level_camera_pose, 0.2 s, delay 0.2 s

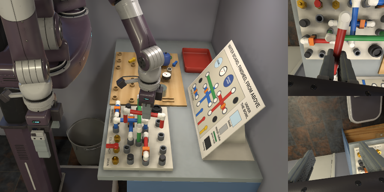R -233 581 522, 0 100 0, -1 0 100, 94. L 34 668 724, -1 100 3, 16 -3 99, 14. Base. Camera 828, 2 63 77, 100 -4 0
R442645381500600500499500600094 L509667431499600503516497599014 B500500500

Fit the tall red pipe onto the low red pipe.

R442645380500600500499500600094 L510680419500600501500499600000
